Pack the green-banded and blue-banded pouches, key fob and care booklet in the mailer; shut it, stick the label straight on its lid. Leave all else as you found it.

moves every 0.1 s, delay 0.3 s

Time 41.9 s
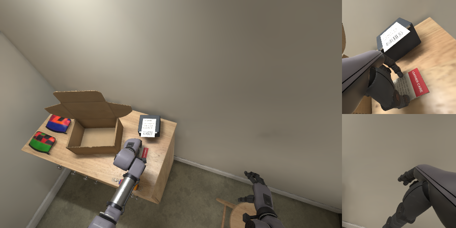C559 R582698282482591537541472587096t515488623i526605624m505606625r484606622l460602603e544654171 L456725332500600502496502400026t515484624i523428625m505456570r489460561l473463556e439656230

L500499499m500500497r500499498l500499498
L500491499
L500479500m500499498r500499498l500499498
L498465501
L496456501
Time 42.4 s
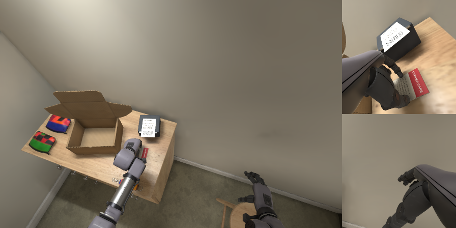C559 R582698282482591537541472587096t515488623i526605624m505606625r484606622l460602603e544654171 L456725332500600502496502400026t514484624i523429625m505456565r488459558l473461553e439656230

L491451503500502500500
L486447506500503500500
L481446507499503500500
L480448507499503500500
L476448508500504500500
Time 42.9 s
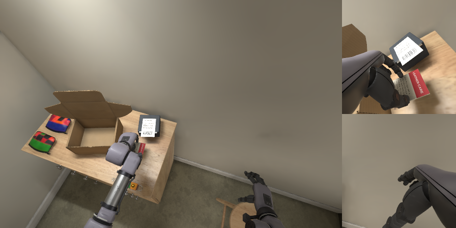C559 R582698282482591537541472587096t515488623i526605624m505606625r484606622l460602603e544654171 L452701333500600503494503400027t514484624i523429625m505455563r488458556l472461551e434656229

L472452509500505500500
L464456512499506500500
L459464514499507500500
L453474515500508500500
L451484516500508500500
